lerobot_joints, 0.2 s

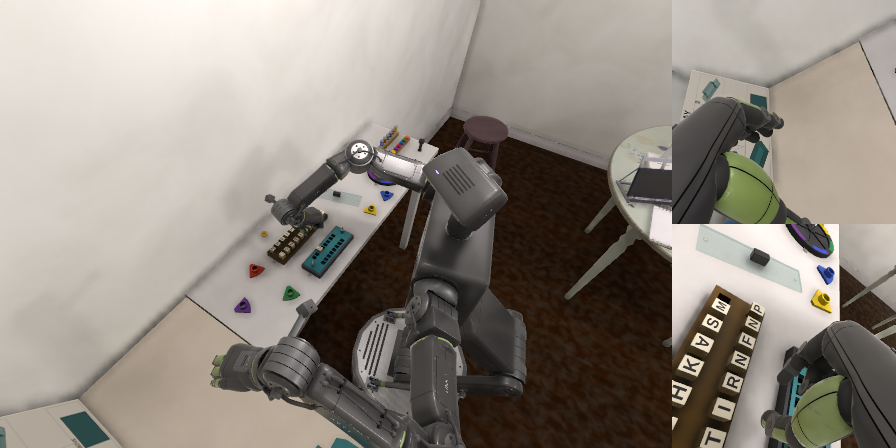R joints 101 4 -116 67 -74 110 -8, 488 -95 80, -1 -1 -100, -41 -91 2, 15, tips 15 26 124, 15 68 126, 7 43 74, -10 40 65, -21 39 59. L joints 29 109 7 94 109 -87 6, 350 491 380, 0 0 -100, -100 0 0, 96, tips 15 12 123, 21 -106 124, 4 -106 125, -13 -107 122, -28 -104 102. Torso joints 345. Base. Camera 131 643 1087, 21 -60 -77, -94 -33 0
{"right_j1.pos": 101.3, "right_j2.pos": 3.7, "right_j3.pos": -115.6, "right_j4.pos": 67.4, "right_j5.pos": -74.0, "right_j6.pos": 109.8, "right_j7.pos": -8.0, "right_grip.pos": 16, "right_thumb_x.pos": 14.9, "right_thumb_y.pos": 25.8, "right_thumb_z.pos": 124.3, "right_index_x.pos": 15.2, "right_index_y.pos": 68.5, "right_index_z.pos": 125.7, "right_middle_x.pos": 6.6, "right_middle_y.pos": 43.4, "right_middle_z.pos": 74.0, "right_ring_x.pos": -9.6, "right_ring_y.pos": 39.8, "right_ring_z.pos": 65.5, "right_little_x.pos": -21.1, "right_little_y.pos": 38.8, "right_little_z.pos": 59.4, "left_j1.pos": 29.2, "left_j2.pos": 109.4, "left_j3.pos": 6.7, "left_j4.pos": 94.5, "left_j5.pos": 109.1, "left_j6.pos": -87.1, "left_j7.pos": 6.4, "left_grip.pos": 100, "left_thumb_x.pos": 15.0, "left_thumb_y.pos": 12.0, "left_thumb_z.pos": 123.1, "left_index_x.pos": 21.1, "left_index_y.pos": -105.7, "left_index_z.pos": 124.2, "left_middle_x.pos": 4.0, "left_middle_y.pos": -106.2, "left_middle_z.pos": 125.3, "left_ring_x.pos": -12.6, "left_ring_y.pos": -106.9, "left_ring_z.pos": 121.5, "left_little_x.pos": -28.2, "left_little_y.pos": -104.4, "left_little_z.pos": 102.2, "t1.pos": 345.3, "forward.pos": 0.0, "left.pos": 0.0, "turn_left.pos": 0.0}

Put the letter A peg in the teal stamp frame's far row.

{"right_j1.pos": 104.2, "right_j2.pos": 7.0, "right_j3.pos": -117.5, "right_j4.pos": 77.8, "right_j5.pos": -85.3, "right_j6.pos": 103.8, "right_j7.pos": -24.4, "right_grip.pos": 16, "right_thumb_x.pos": 14.7, "right_thumb_y.pos": 25.9, "right_thumb_z.pos": 124.3, "right_index_x.pos": 15.6, "right_index_y.pos": 68.1, "right_index_z.pos": 125.8, "right_middle_x.pos": 6.6, "right_middle_y.pos": 43.4, "right_middle_z.pos": 73.9, "right_ring_x.pos": -9.6, "right_ring_y.pos": 39.9, "right_ring_z.pos": 65.7, "right_little_x.pos": -20.9, "right_little_y.pos": 38.9, "right_little_z.pos": 59.0, "left_j1.pos": 29.1, "left_j2.pos": 109.5, "left_j3.pos": 6.8, "left_j4.pos": 94.5, "left_j5.pos": 109.1, "left_j6.pos": -87.1, "left_j7.pos": 6.4, "left_grip.pos": 100, "left_thumb_x.pos": 15.0, "left_thumb_y.pos": 12.0, "left_thumb_z.pos": 123.1, "left_index_x.pos": 21.1, "left_index_y.pos": -105.7, "left_index_z.pos": 124.2, "left_middle_x.pos": 4.0, "left_middle_y.pos": -106.2, "left_middle_z.pos": 125.3, "left_ring_x.pos": -12.6, "left_ring_y.pos": -106.9, "left_ring_z.pos": 121.5, "left_little_x.pos": -28.2, "left_little_y.pos": -104.4, "left_little_z.pos": 102.2, "t1.pos": 345.2, "forward.pos": -0.1, "left.pos": 0.0, "turn_left.pos": 0.0}
